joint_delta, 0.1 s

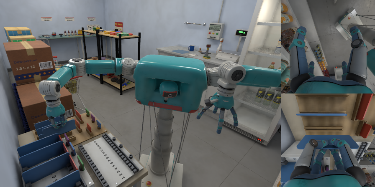R joints 66 77 -62 81 94 -88 -84, 497 -482 955, 0 0 -100, -20 98 0, 3, tips 0 -8 121, 8 0 122, 0 8 122, -8 0 122. L joints 92 72 -64 116 -70 98 -24, 389 251 1091, 0 0 -100, 0 -100 0, 126, tips 0 73 123, 73 0 123, 0 -73 123, -73 0 123. Torso joints 433. Base. Camera 1020 93 1485, -86 -24 -45, -29 96 3

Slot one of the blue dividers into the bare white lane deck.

R508540489619520509585497t500521484i467500471m500469472r533500471 L498500499501499498500500 T501
